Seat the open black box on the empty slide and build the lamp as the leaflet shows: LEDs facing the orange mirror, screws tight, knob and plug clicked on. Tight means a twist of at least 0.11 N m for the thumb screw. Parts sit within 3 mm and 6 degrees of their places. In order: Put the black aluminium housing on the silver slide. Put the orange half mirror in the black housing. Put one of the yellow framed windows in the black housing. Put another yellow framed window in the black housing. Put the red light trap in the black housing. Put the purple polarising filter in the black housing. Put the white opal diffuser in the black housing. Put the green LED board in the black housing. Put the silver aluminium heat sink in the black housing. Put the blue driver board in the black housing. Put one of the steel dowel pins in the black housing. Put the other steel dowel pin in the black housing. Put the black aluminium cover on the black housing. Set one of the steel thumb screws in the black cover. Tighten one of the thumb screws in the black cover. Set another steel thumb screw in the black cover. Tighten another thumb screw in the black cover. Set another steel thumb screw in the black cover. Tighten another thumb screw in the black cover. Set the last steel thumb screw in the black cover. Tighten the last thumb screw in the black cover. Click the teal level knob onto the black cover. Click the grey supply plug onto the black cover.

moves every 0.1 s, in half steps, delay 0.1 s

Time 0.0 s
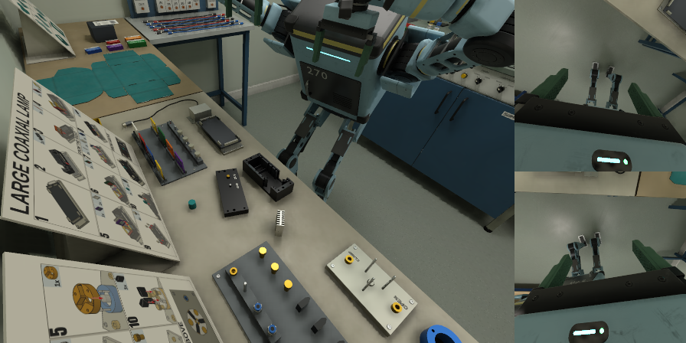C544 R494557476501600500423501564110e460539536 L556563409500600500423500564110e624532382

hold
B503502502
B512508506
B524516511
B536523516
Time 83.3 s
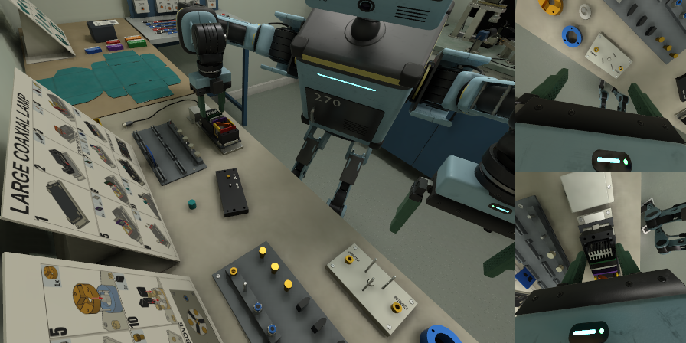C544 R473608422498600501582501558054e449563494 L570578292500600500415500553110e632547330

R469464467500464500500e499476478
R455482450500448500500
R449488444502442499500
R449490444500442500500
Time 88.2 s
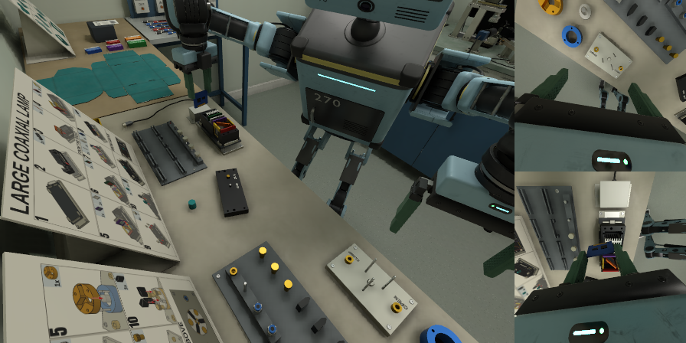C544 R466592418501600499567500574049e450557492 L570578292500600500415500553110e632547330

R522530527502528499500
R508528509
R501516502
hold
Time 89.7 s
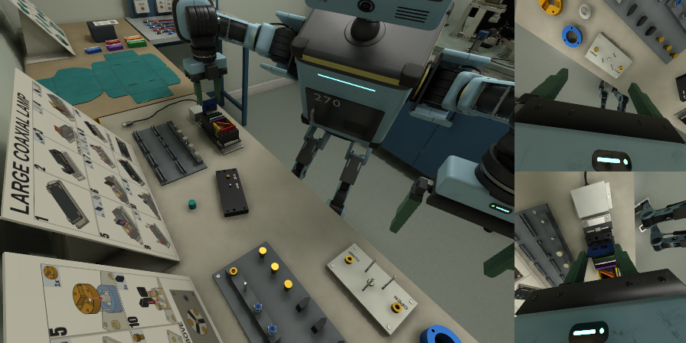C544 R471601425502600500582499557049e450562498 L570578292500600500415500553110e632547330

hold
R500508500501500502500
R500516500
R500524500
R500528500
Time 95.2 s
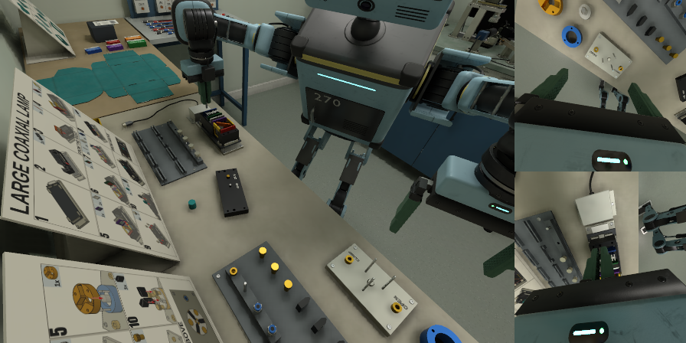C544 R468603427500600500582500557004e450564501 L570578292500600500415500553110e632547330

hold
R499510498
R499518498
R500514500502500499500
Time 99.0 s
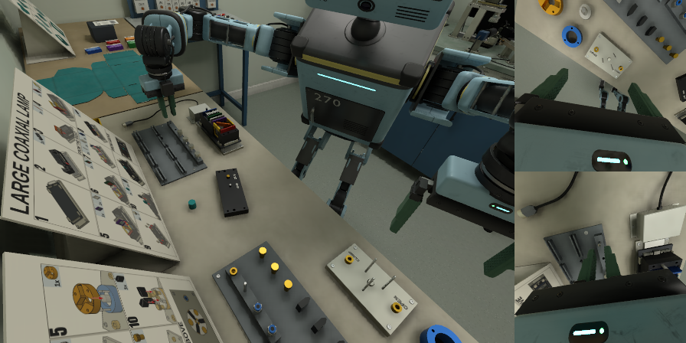C544 R439613421500600500582500558016e449566497 L570578292500600500415500553110e632547330

hold
R500514500498502501500
R500528500
R498530501500502500500
R500524500
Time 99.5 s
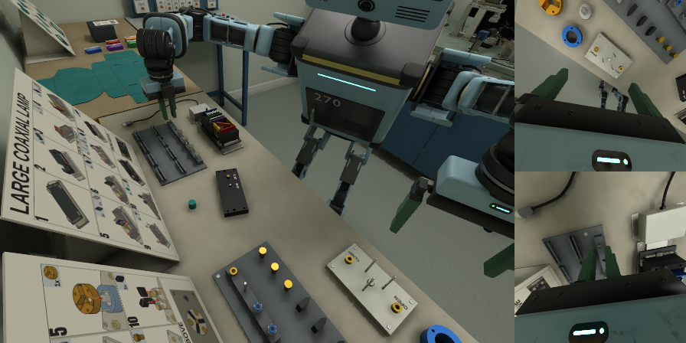C544 R439616421499600499582501557016e449567498 L570578292500600500415500553110e632547330

R500518500
R500512500500500500484
hold
hold
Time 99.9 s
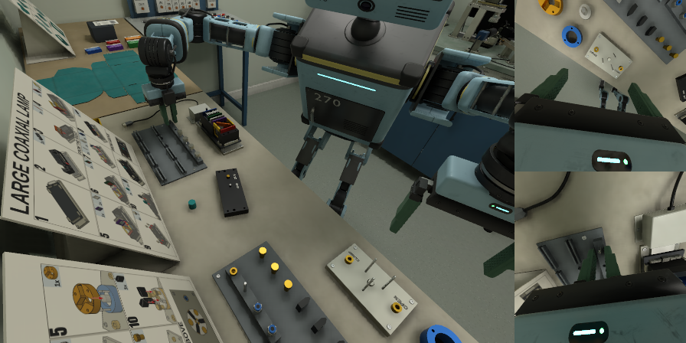C544 R439620421499600500582501557015e449568498 L570578292500600500415500553110e632547330

hold
R500496500
R500472500
R502444499
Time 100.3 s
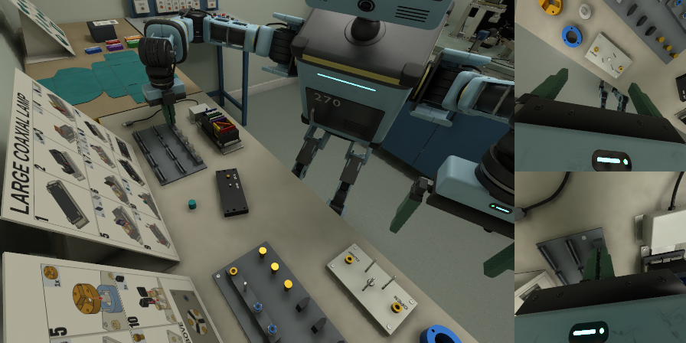C544 R439620421500600500582501557004e449568498 L570578292500600500415500553110e632547330

R511420496
R528412489
R561438470e497470470
R593472454e495468455
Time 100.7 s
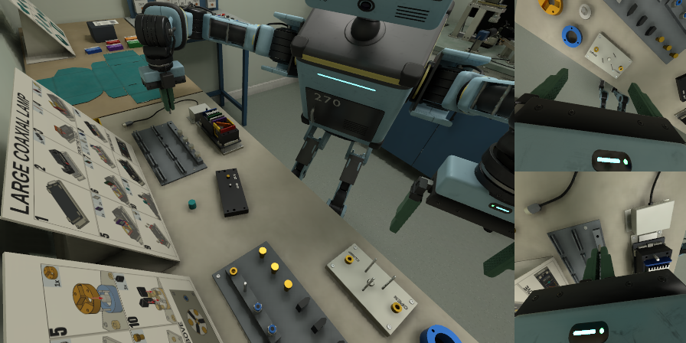C544 R441604420499600499582501557004e449565496 L570578292500600500415500553110e632547330

R610488446e494472446
R613490447e496470437
R613490447e500466428
R613492447e504468422
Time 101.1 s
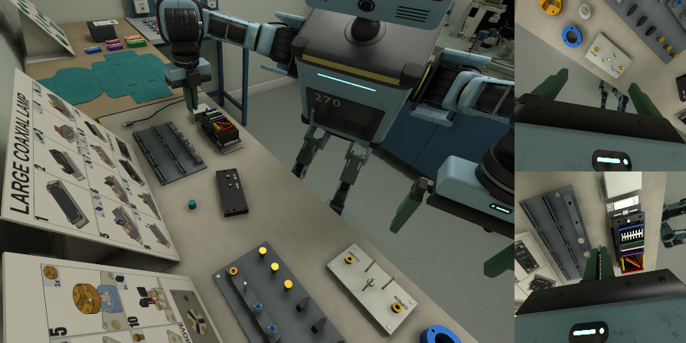C544 R463600410499600500582501557004e448558485 L570578292500600500415500553110e632547330

R605502449e507474420
R588512457e509480428
R552520475e506492458
R518524492
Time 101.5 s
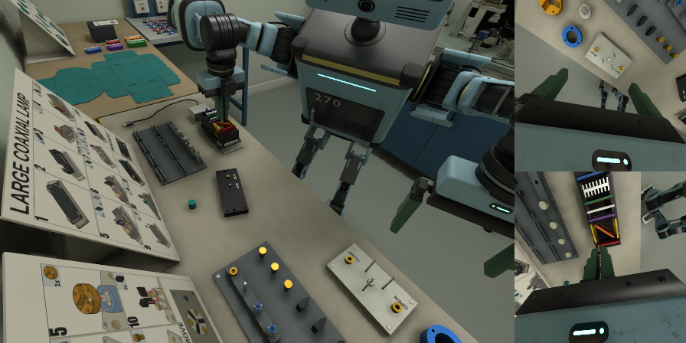C544 R483599400499600500582500557004e450552468 L570578292500600500415500553110e632547330

R500516500
R498506501497498499500
hold
hold
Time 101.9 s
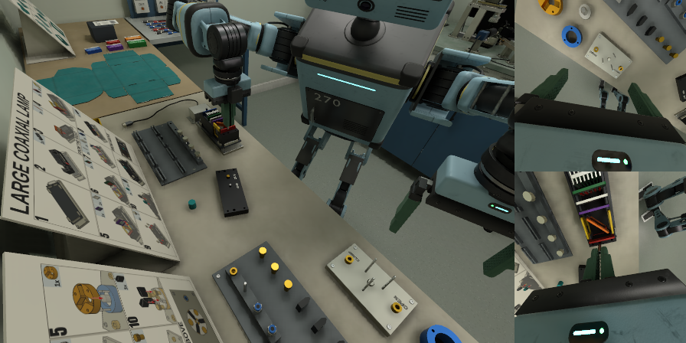C544 R488603398500600500582500557004e450552466 L570578292500600500415500553110e632547330

hold
R498510501503500501500
R498518501
R500514500
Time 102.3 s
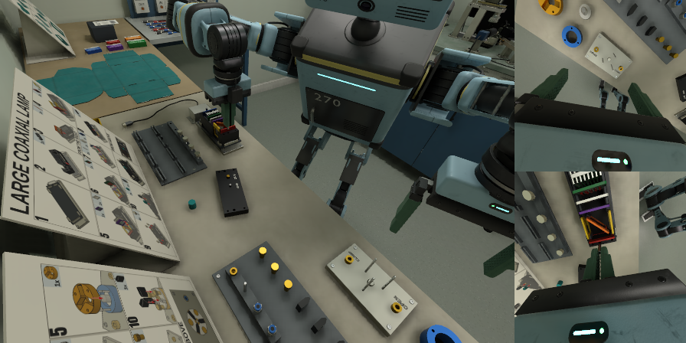C544 R488604398500600500582500557004e450553466 L570578292500600500415500553110e632547330

R500506500502500499500
hold
hold
hold
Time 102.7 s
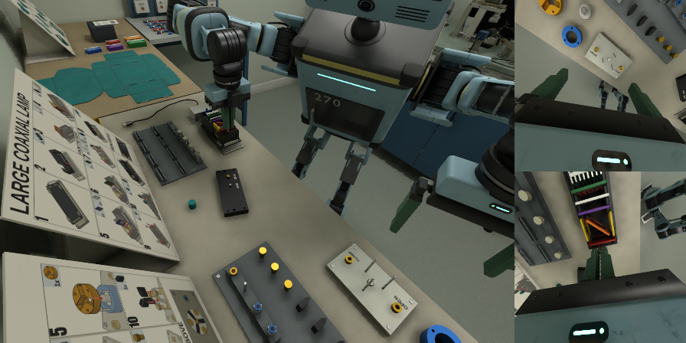C544 R488606398500600501582499557004e449554465 L570578292500600500415500553110e632547330

R503502501497498499500
hold
R500502500500500500500
hold
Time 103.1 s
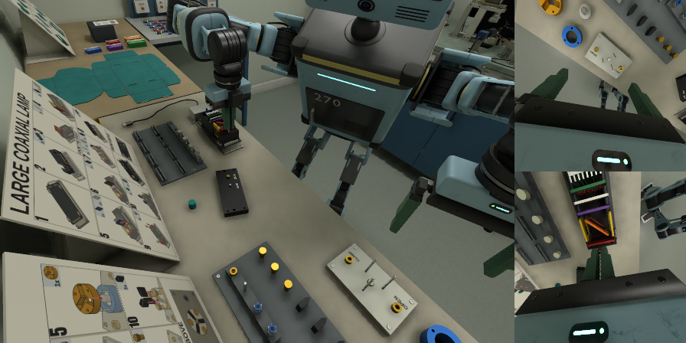C544 R488606399500600500581500558004e449554466 L570578292500600500415500553110e632547330

hold
R500506500
R500512500
R500518500
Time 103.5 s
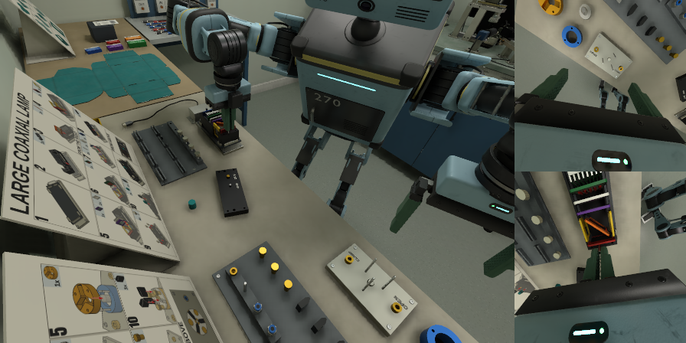C544 R488607398500600500581500558004e449554466 L570578292500600500415500553110e632547330

R502522499
R502514499
R502506499
hold
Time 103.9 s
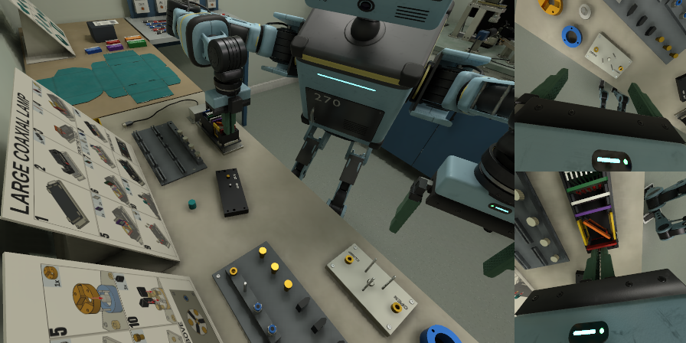C544 R488610399500600501582500558004e449556465 L570578292500600500415500553110e632547330

hold
hold
R502502499500500500512
hold
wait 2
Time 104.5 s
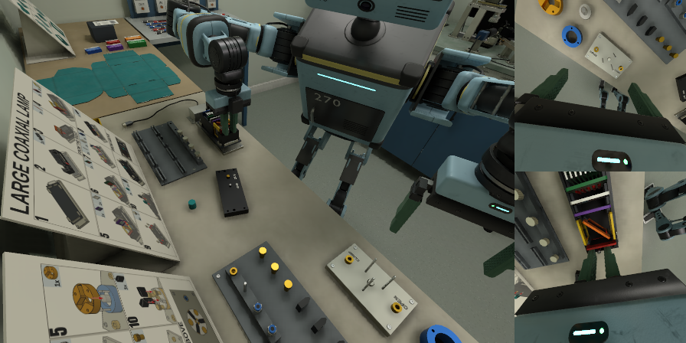C544 R488610398500600501582500558016e449556465 L570578292500600500415500553110e632547330

R498484501
R500454500
R503450473499506498540
R506480425500518500540e520476431
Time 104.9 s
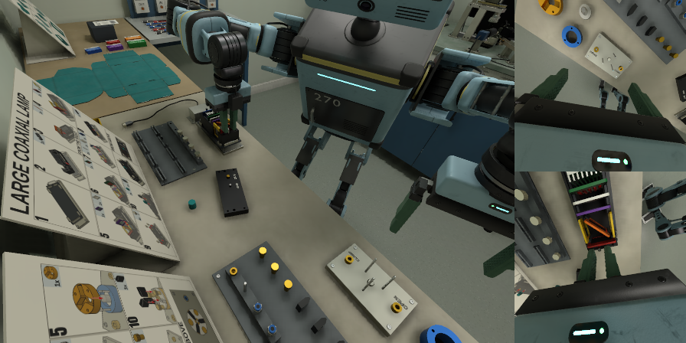C544 R488608399500600501582500558016e449554465 L570578292500600500415500553110e632547330

R508506389500526500540e528484401
R510514377498528501537e536490394
R511516378498528501500e543496395
R512514380498530501500
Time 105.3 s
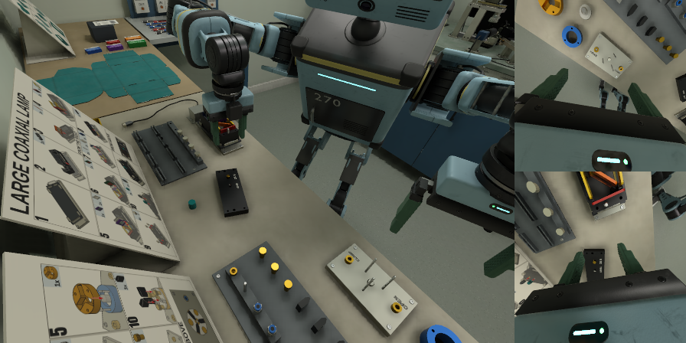C544 R490604378500600500590500544068e455551448 L570578292500600500415500553110e632547330

R508526394498526501500
R507548420498518501500
R503556452498512501500
R501544481
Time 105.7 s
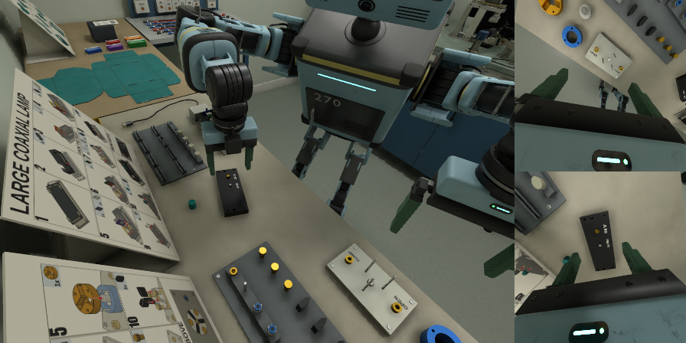C544 R492609358500600500596500528076e464553429 L570578292500600500415500553110e632547330

R500526496
hold
hold
hold
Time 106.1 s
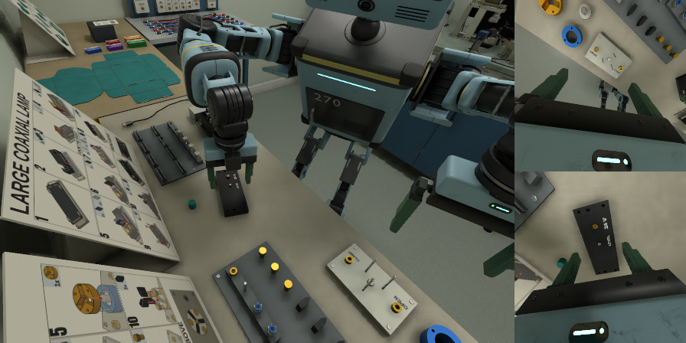C544 R492617354500600500597500524076e465557426 L570578292500600500415500553110e632547330

hold
hold
R501516502
R502532503500498500500
R501536502
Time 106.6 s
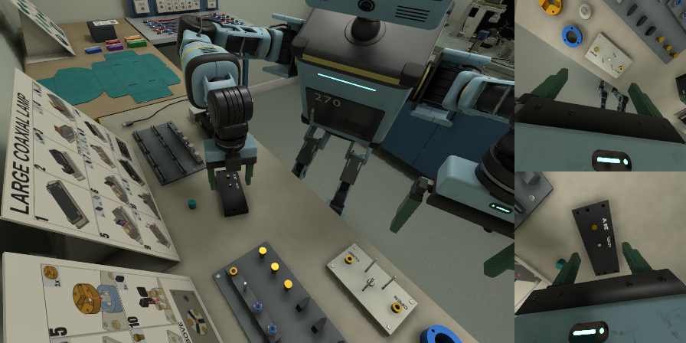C544 R492619354500600500597500525076e465557426 L570578292500600500415500553110e632547330

R500528500
R500520500
R500512500
R500506500
